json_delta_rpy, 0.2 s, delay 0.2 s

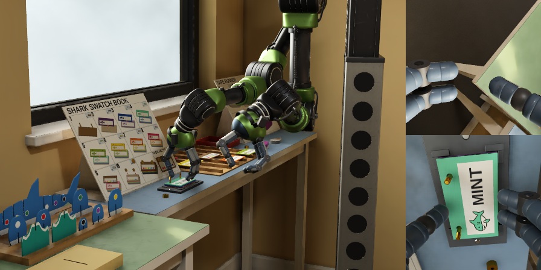R 429 293 801, -1 0 -100, -96 28 1, 48, tips 0 -33 145, 12 32 147, -12 31 147. L 198 641 908, 14 50 -85, 87 35 34, 27, tips 0 23 129, 12 -22 131, -12 -22 131. Base. Camera -15 2164 1270, 19 -97 -18, -98 -20 0

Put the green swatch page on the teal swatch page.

{"right": {"position": {"x": -9.2, "y": -31.3, "z": 9.1}, "rotation": {"roll": 5.3, "pitch": -3.7, "yaw": -0.1}}}
